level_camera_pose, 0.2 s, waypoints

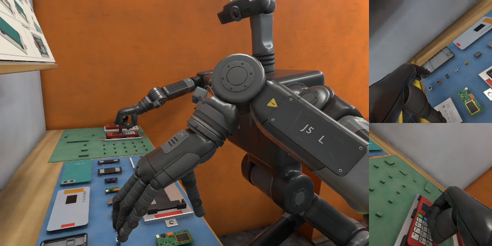R -269 284 1029, -33 94 -11, -88 -35 -31, 0, tips 22 44 81, 17 50 125, 6 44 75, -10 40 66, -22 38 60. L -26 219 323, 0 100 0, 95 0 30, 96, tips 15 12 123, 21 -106 124, 4 -106 125, -13 -107 122, -28 -104 102. Base. Camera 316, 1 23 97, 100 -3 0
R433571507467594489412465469000t500500500i500500500m500500500r500500500l500500500 L493555331500600500595500530096t500500500i500500500m500500500r500500500l500500500 B500500500

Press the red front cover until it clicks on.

R433574508469595489411468469000i501494498
